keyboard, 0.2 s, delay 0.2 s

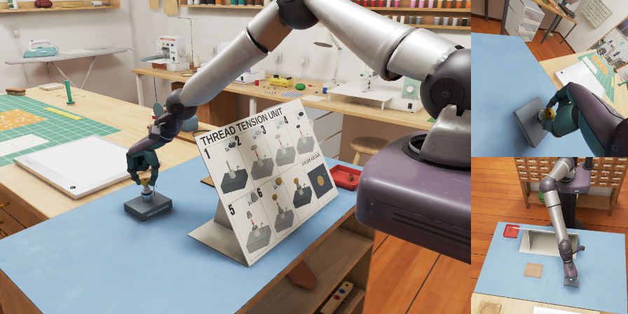R -241 454 909, 1 100 -1, -97 1 25, 11, tips 13 28 124, 15 64 125, 7 44 68, -9 40 60, -21 40 54. Base. Camera 546, 0 39 92, 100 1 0

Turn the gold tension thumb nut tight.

> w1 e19 x11 thumb 0 3 -1 index 1 -4 -2 middle 0 0 -2 ring 0 1 -1 little 0 1 -1
